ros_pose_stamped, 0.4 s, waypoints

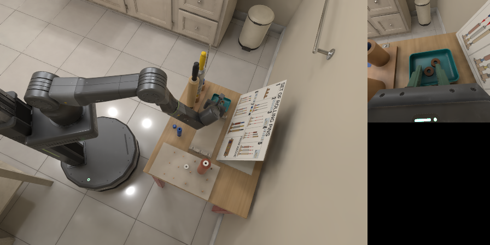R 821 -47 23, 49 56 -67, 74 -67 0, 32. Base. Camera 454 -541 1092, 13 36 -92, 97 -24 4
pose: {position: {x: 0.8206, y: -0.0471, z: 0.0226}, orientation: {x: -0.834, y: -0.371, z: -0.371, w: 0.168}}
gripper: {position: 0.0323}
base: {forward: 0.0000, left: 0.0000, turn_left: 0.000}

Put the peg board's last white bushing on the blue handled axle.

pose: {position: {x: 0.8210, y: -0.0467, z: 0.0410}, orientation: {x: -0.834, y: -0.371, z: -0.372, w: 0.168}}
base: {forward: 0.0001, left: 0.0001, turn_left: 0.000}
